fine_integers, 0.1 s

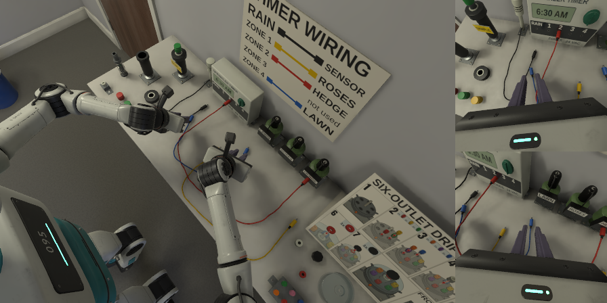R 635 -5 80, 58 22 -79, 36 -93 0, 21. L 568 234 81, 52 25 -82, 43 -90 0, 24. Base. Camera 369 -241 875, 28 31 -91, 77 -63 2
63478,-452,7974,-28147,-5182,-9727,2132,56811,23447,8055,-28073,-6311,-8811,2369,0,0,0

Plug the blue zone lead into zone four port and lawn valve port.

64611,-59,6492,-28110,-5304,-9700,2132,57993,23793,5823,-27775,-6994,-8709,2368,-10,-3,-2
